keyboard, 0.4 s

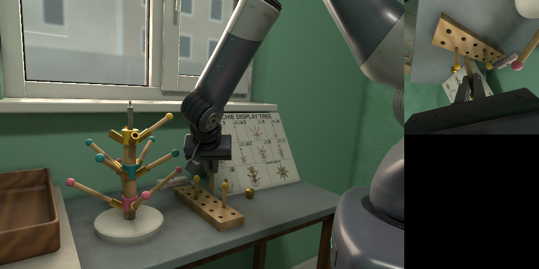R 36 211 694, 15 74 66, -99 8 14, 10. Camera 357, 1 17 99, 100 -5 0

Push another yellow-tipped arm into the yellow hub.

> a16 r46 w16 k13 q9 l1 x10
